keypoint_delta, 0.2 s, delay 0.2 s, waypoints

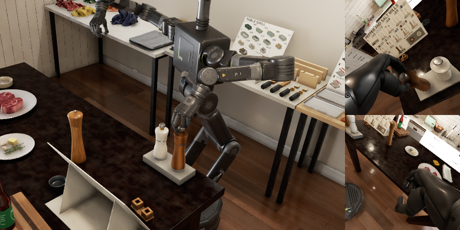R -333 754 2020, 23 97 -11, -41 0 -91, 15, tips 17 26 107, 18 68 107, 6 44 74, -10 40 66, -21 39 60. L 90 819 1256, 0 100 0, 71 0 70, 30, tips 15 -24 124, 24 -69 125, 6 -70 125, -10 -40 66, -21 -39 60. Base. Camera 1056, 3 52 85, 100 -7 0

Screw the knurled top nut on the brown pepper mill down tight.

R500499499502501504498501496t500500500i500500500m500500500r500500500l500500500 L500500500465500510532499489t500500500i500500500r500501499l501499500 B500500500
